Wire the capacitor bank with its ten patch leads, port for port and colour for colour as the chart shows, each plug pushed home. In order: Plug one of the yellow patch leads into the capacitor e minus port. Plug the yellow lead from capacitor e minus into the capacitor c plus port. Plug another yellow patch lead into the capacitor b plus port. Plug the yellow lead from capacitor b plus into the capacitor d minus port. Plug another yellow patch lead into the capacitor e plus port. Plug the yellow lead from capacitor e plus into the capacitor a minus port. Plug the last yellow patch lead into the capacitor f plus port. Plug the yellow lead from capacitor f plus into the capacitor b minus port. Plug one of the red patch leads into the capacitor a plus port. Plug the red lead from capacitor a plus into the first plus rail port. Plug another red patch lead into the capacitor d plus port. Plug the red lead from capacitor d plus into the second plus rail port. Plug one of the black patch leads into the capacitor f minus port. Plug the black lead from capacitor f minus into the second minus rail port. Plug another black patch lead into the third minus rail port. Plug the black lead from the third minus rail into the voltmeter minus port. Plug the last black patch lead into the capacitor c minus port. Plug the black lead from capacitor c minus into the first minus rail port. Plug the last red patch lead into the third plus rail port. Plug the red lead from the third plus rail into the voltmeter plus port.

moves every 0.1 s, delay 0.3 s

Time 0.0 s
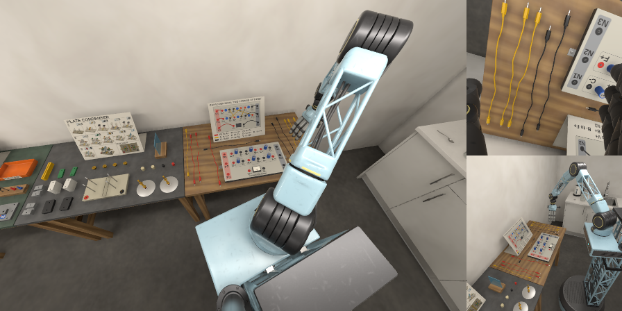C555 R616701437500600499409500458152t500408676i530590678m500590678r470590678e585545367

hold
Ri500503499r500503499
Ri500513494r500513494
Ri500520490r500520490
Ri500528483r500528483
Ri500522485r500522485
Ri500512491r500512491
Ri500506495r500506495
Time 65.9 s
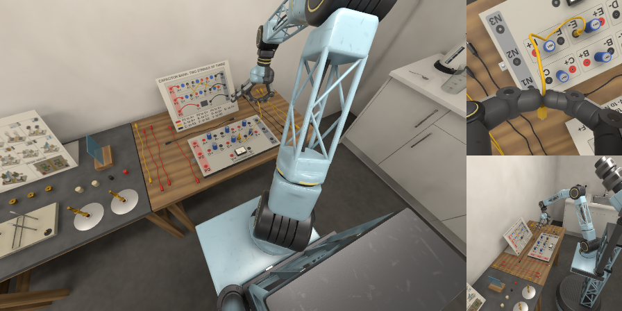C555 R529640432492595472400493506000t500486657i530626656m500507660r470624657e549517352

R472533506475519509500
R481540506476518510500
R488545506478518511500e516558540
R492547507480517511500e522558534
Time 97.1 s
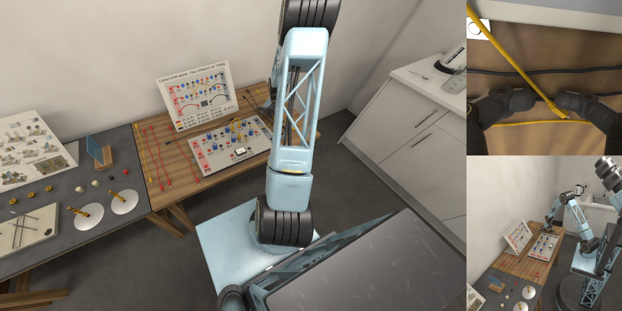C555 R564691451514598515450494586018t500479656i530625657m500520660r470625657e541532371

Rm500495500
Rt500502502m500495500
Rm500495500
Rt500502501m500495500
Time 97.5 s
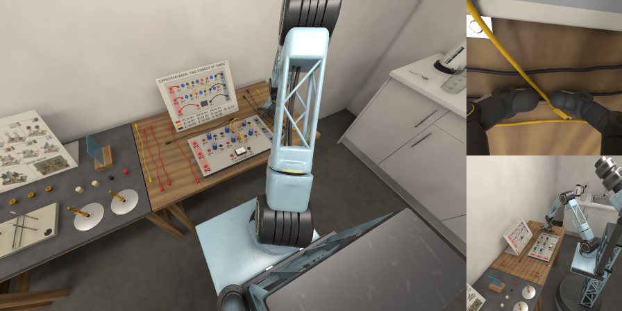C555 R564691451514598515450493586011t500482656i530625657m500516660r470625657e541532371

Rt500503501m500495500
Rm500495500
Rt500503502m500495501
Rt500503501m500495500
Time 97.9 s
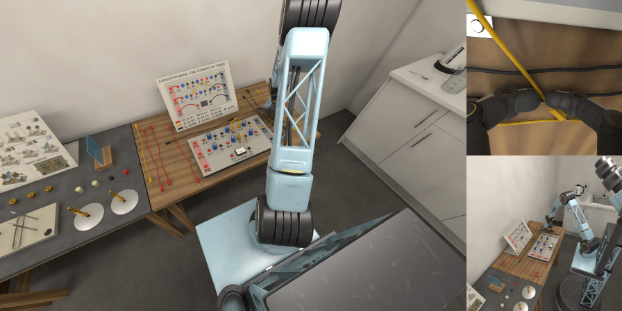C555 R565691451514598515450493586002t500484656i530625657m500509660r470625657e541532370

Rt500503501
Rt500505498i500498501m500491495r500497503
Rt500510494i500495504m500482488r500493506
Rt500515491i500493506m500475482r500493506
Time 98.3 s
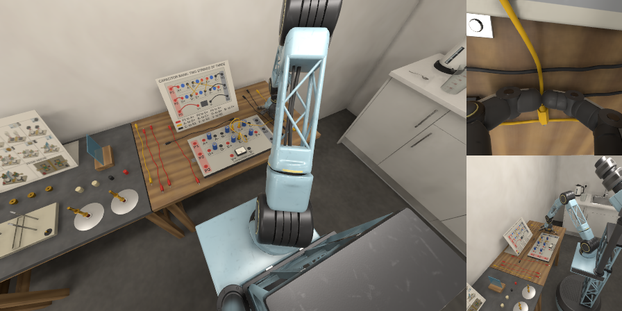C555 R565691451513598516450493586000t500486657i530625657m500507660r470625657e541532370

Ri500492506r500492506
R499498500i500492506m500476483r500492506
R499490500i500492506r500492506
R498477498t500515491i500492505m500476482r500492505
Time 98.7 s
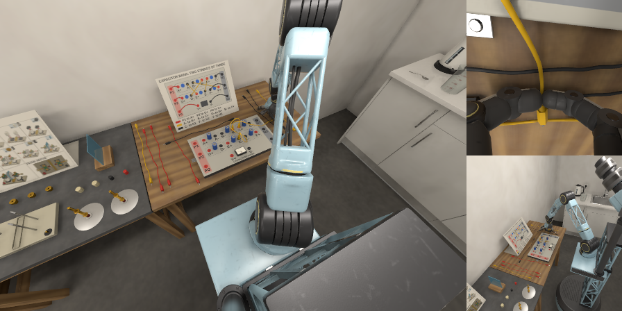C555 R565691451513598516450493586000t500486657i530620660m500506660r470619661e541532370

R497468497t500514492i500492505m500477484r500492505
R497470498t500511494i500492505m500482488r500492505
R498478499t500507496i500492505m500487492r500492505
R499489500t500507496i500492505r500492505
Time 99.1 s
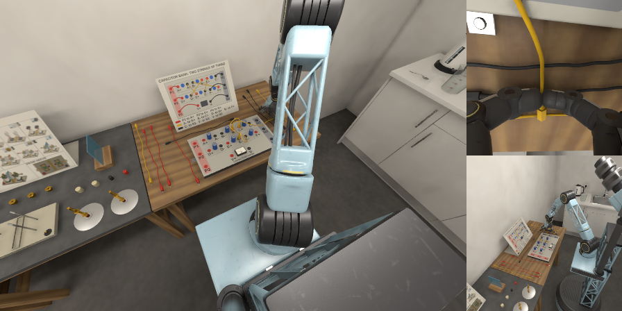C556 R564687450513598516450493586000t500487657i530611668m500506660r470610668e541529367

R500496500i500493503r500494503
Ri500496502r500497501
Ri500498501
Ri500497501r500498500
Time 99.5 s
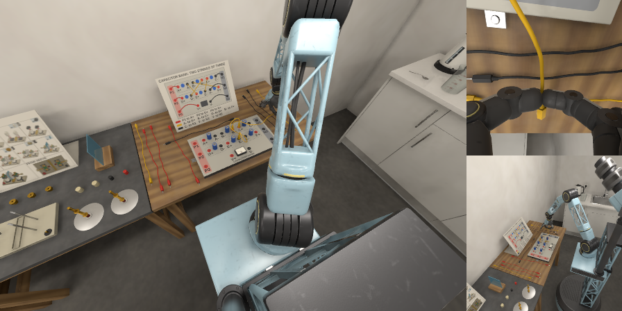C555 R563677450513598516450493586000t500486658i530600674m500506661r470600675e540524362

Ri500498501r500497501
Ri500512493r500511494
Ri500515492r500515492
Ri500515491r500515492
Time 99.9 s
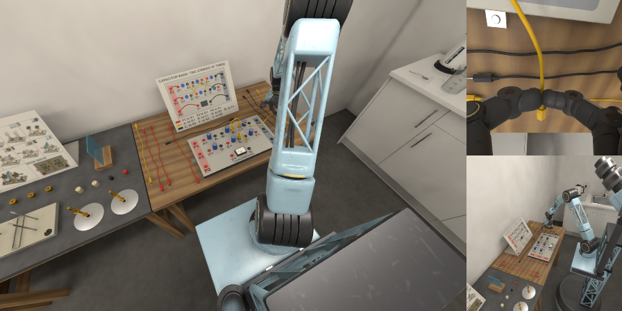C555 R563677450513598516450493586000t500486658i530597676m500506661r470597675e541524362

Ri500514490r500514490
Ri500514490r500514490
Ri500513490r500513489
Ri500509492r500509492
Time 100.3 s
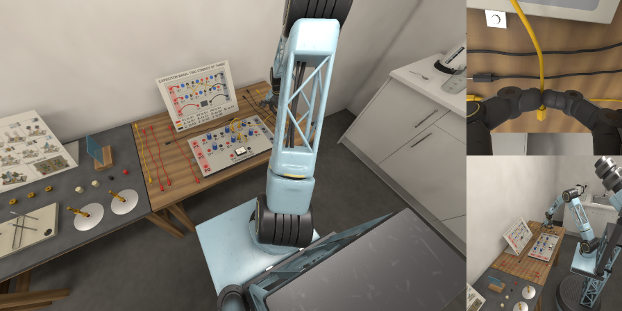C555 R563678450513598516450493586000t500486658i530609669m500506661r470609669e541524362

Ri500504496
Ri500504497r500505495
Ri500505495r500505495
Ri500504496
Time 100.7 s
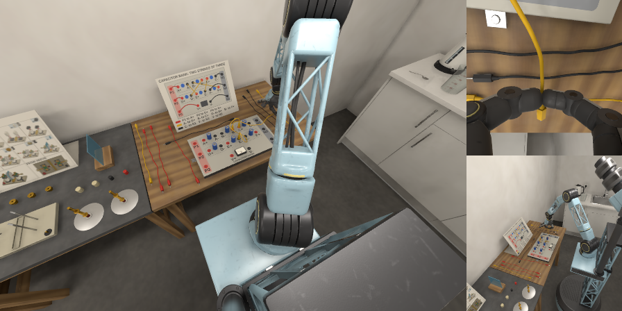C555 R563678450513598516450493586000t500486658i530624658m500506661r470622660e541524362

Ri500500499r500505495
Ri500499501
R498498500500499500500
R494494501499496501500
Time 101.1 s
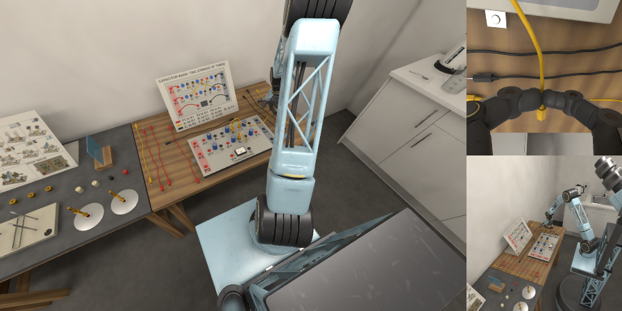C555 R563678450513598516450493586000t500486658i530627655m500506661r470622660e541524362

R488488502498491502500r500505495
R481480503497485504500
R472474502496479506500
R464467498493473507500r500505495
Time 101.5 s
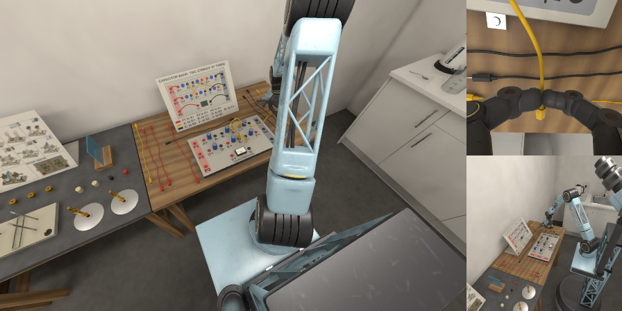C555 R561675451511598515445493583000t500486658i530626655m500506661r470622659e542523360

R458464492491469508500
R455464486488468508500r500505495
R455465483487467507500r500505495
R455467480485467506500
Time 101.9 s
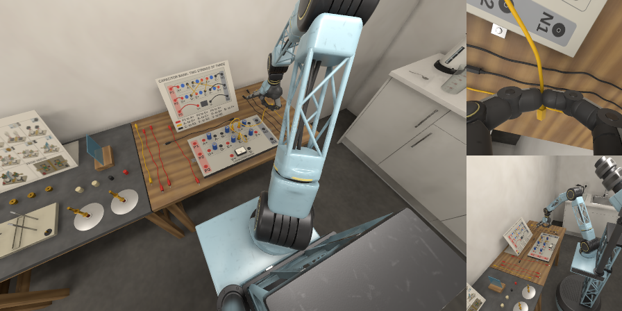C555 R546663450498600508419494558000t500486658i530626655m500506661r470623658e549519355

R455470476484468504500r500505495
R456473473483468502500e494506509
R456476472483468500500
R457479471482468498500
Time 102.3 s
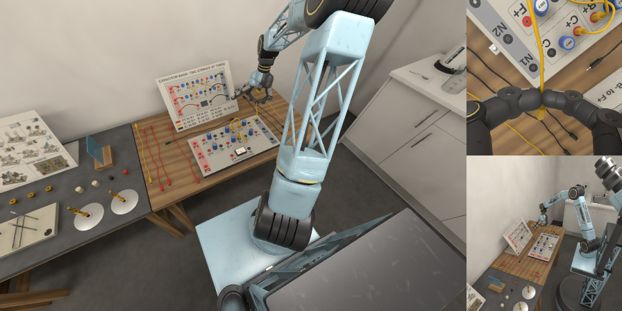C555 R530650442492599489402494521000t500486658i530626655m500506661r470624657e551519353

R458482470482468496500
R459486469482469494500
R461489469483469492500
R462494468484469490500
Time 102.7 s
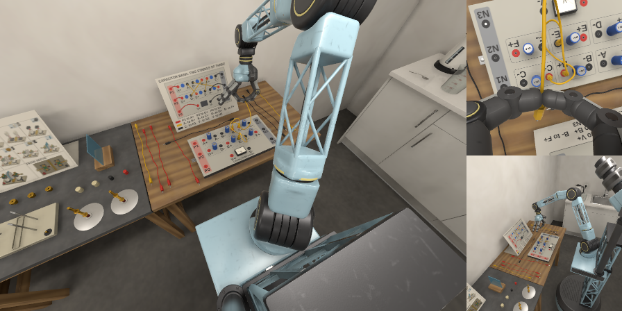C555 R512640430503594465403495476000t500486658i530626655m500506661r470625656e546521357

R463499469485469488500
R465505469486469486500
R468512471488469484500
R471520473490470482500
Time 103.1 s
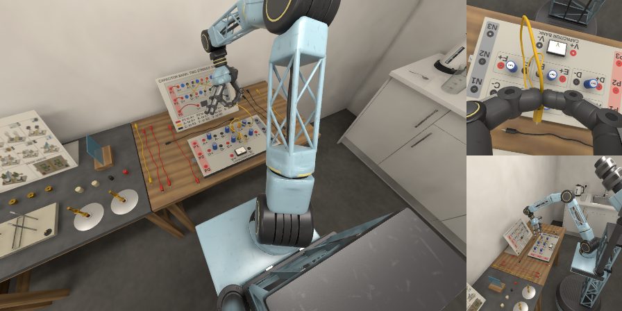C555 R497636417532582453422495437000t500486658i530626655m500506661r470625656e533524362

R475529476491470481500
R481542480493471481500
R487550485496474482500e452539519
R494551491498480485500e455537514
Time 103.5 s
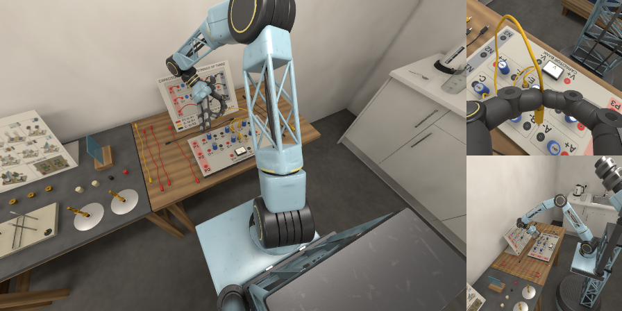C555 R486641406568564463455496411000t500486658i530626655m500505661r470625656e515531368

R499545497499485488500e457529505
R501532499500491492500e468520501
R501520499500494496500
R501509501
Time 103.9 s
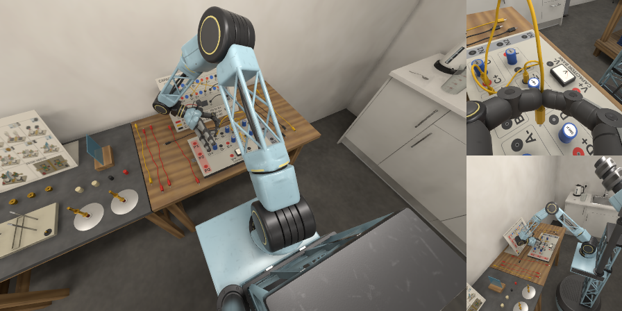C556 R482660401589543486486497401000t500486658i530626655m500505660r470625656e495546375

R500503500
hold
hold
hold
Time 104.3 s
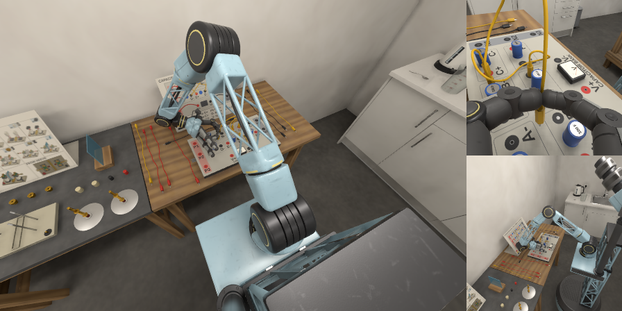C555 R482668402592538493494498400000t500486658i530626655m500505660r470625656e486552376

R503498493
R506496486
R508496482r500503497
R508498482
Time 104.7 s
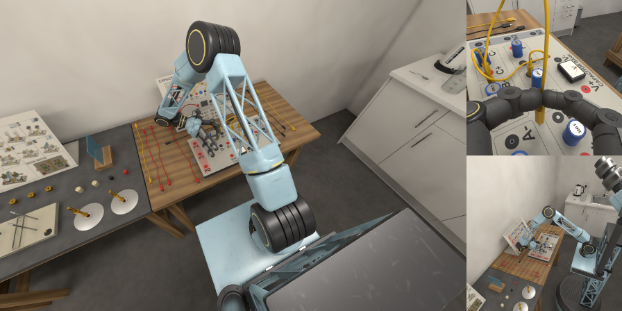C555 R482668401592538493494498400000t500486658i530626655m500505660r470625656e486552376

R507504488
R505508494r500502498
R503507499
hold
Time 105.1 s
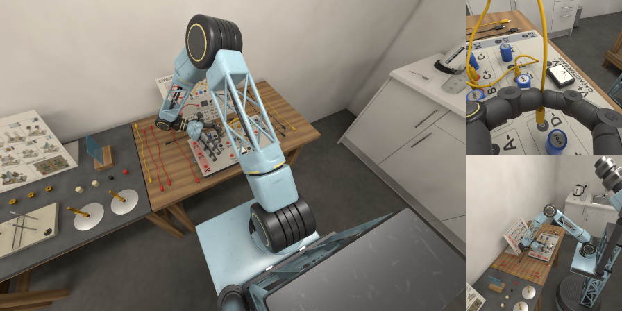C555 R485666394592538494494498400000t500486658i530626655m500505660r470626656e487548373

hold
hold
hold
hold
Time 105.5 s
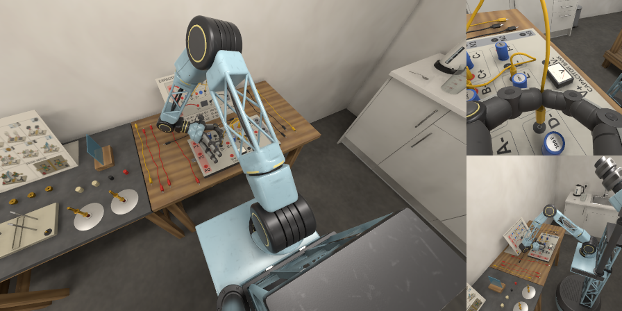C555 R486669394592538493494498400000t500486658i530626655m500505660r470626656e487549374

R500503501
R500505501
R501507501
R502507500
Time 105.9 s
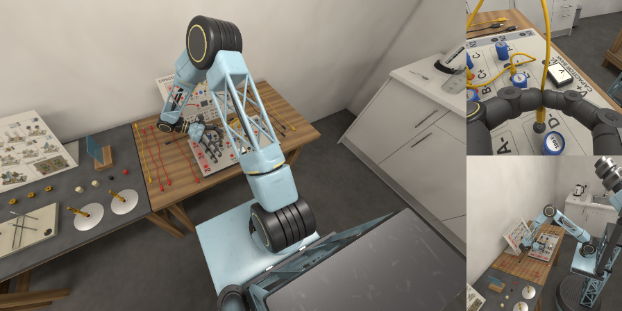C555 R486669394592538493494498400000t500486658i530626655m500505660r470626656e487549374

R503507500
R502507499
R499506499500500503500
R496505499499500505500
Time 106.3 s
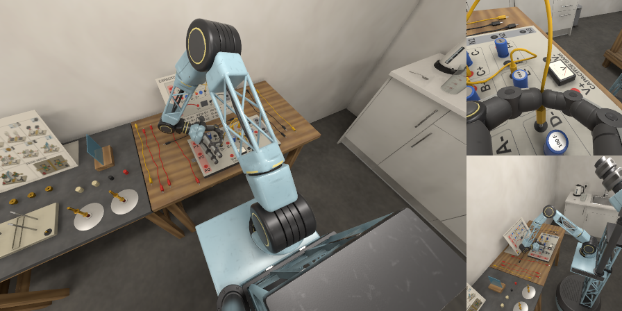C555 R487671394592538493493498400000t500486658i530626655m500505660r470626656e486551375

R495504500498500506500
R495505500497500507500
R497506500498501507500
R499507500498501506500
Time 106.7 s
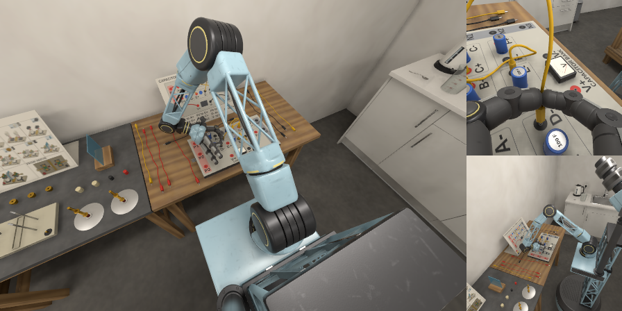C555 R486673394591542493494497400000t500486658i530626655m500505660r470626656e487550375

R498510500
R497513500e501509507
R500512499
R504510500
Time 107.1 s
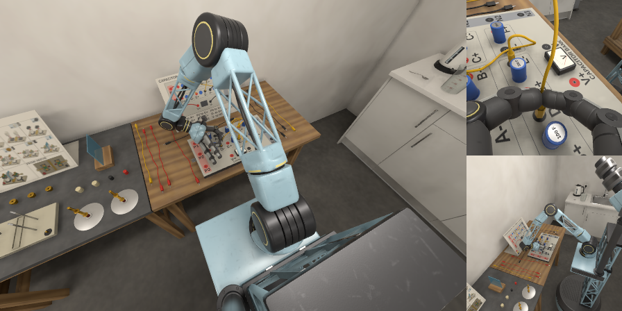C555 R485674394587549491493494400000t500486658i530626655m500505660r470626656e491548375

R502509501
R500509502
R499508500
R499508497
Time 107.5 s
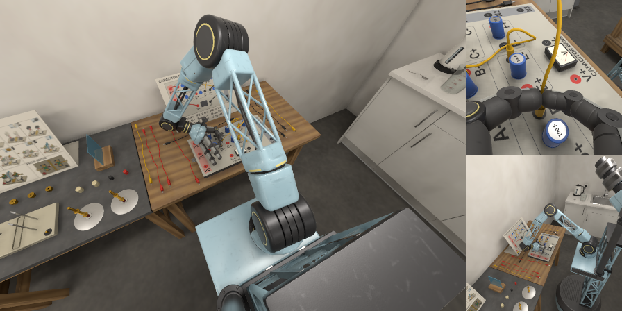C555 R485676394586550491493494400000t500486657i530626655m500506659r470626656e491550377

R500508498
R500508500
R502506501
R504504500
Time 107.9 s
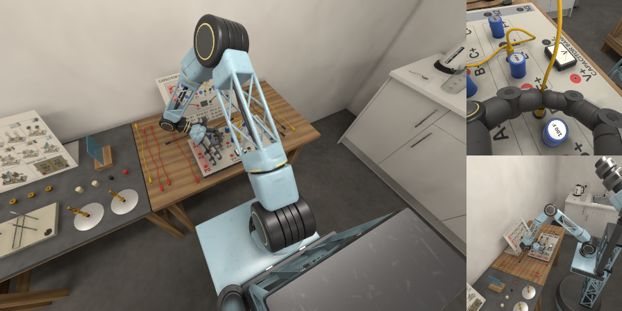C555 R485676394586550491493494400000t500486657i530626655m500506659r470626656e491550377

R505505500
R506507500
R504508500
hold
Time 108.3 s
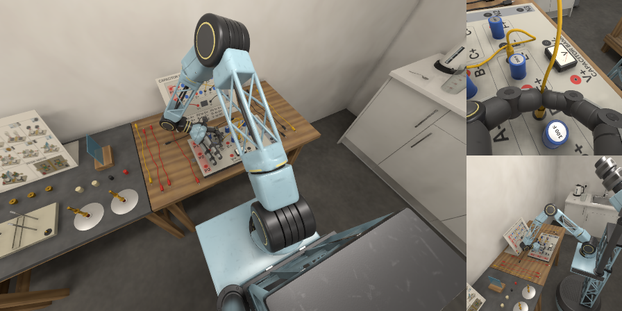C555 R486676394586550491493494400000t500486657i530626655m500506659r470626656e492549376

R502508499
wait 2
R501506501t500500501i500499501m500506501r500499501
R500504501t500497501m500511501
R499503501t500492501m500516501
R498500501t500487501i500499501m500519501
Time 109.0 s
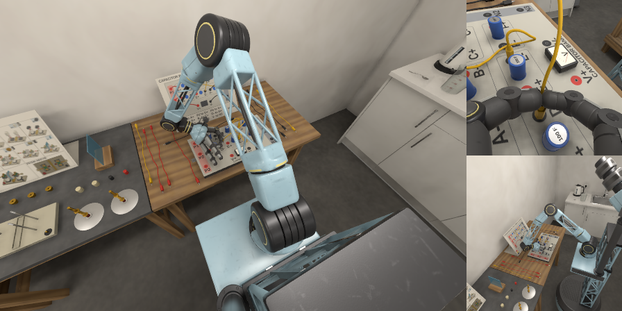C555 R486676394586550491493494400000t500486657i530626656m500506659r470626656e492549377

R497495501m500510501
R495493501t500495500m500503500
R488490501m500498500
R480485502
